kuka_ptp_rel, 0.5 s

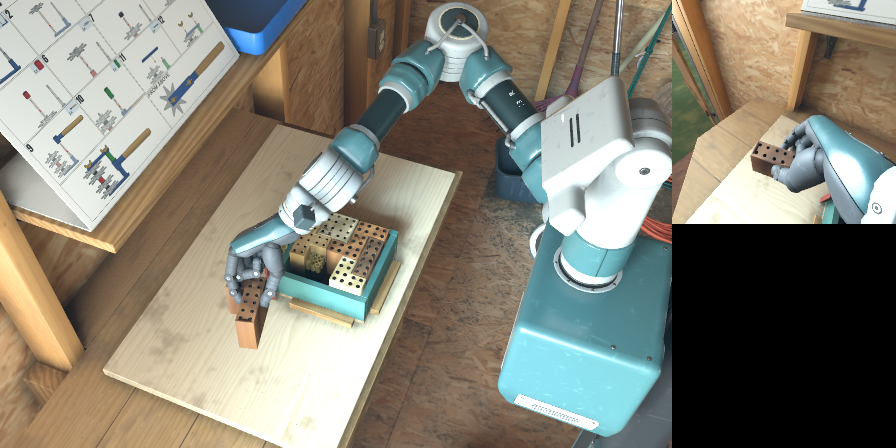R joints 110 38 -107 119 -113 43 -87, 491 73 194, -11 48 -87, 97 23 0, 11, tips 15 30 124, 16 67 125, 7 45 63, -10 43 56, -22 42 51. Torso joints 668. Base. Camera 129 596 1077, 26 -60 -75, -92 -39 -1

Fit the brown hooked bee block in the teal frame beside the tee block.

PTP_REL {A1 -0.02, A2 0.40, A3 1.57, A4 8.14, A5 -11.51, A6 18.75, A7 26.66}
GRIP(0.0)
